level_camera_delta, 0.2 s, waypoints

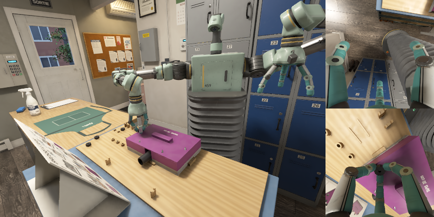R -142 354 690, 0 100 0, 96 0 -27, 19, tips 0 -17 146, 16 8 146, -15 9 146. L 449 158 570, 0 100 0, -100 0 4, 142, tips 0 82 147, 71 -41 147, -71 -41 147. Base. Camera 445, -2 34 94, 100 7 0

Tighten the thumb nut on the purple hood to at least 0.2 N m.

R500500500500519500485t500516492i478491487m518486488 L500500500 B500500500
